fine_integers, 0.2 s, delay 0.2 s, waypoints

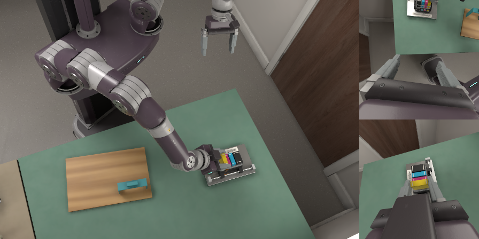R 633 29 110, 36 68 -64, 88 -48 0, 45. L 357 256 281, 35 -26 -90, -58 -82 1, 94. Base. Camera 690 -420 1234, -22 36 -91, 71 69 10
63305,2868,11046,-21526,-12793,-10087,4509,35728,25637,28113,27913,-8825,6295,9400,0,0,0

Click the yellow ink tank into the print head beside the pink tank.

63305,2868,7846,-21683,-12769,-10046,3515,35765,25558,28101,27915,-8829,6303,9400,62,-8,6
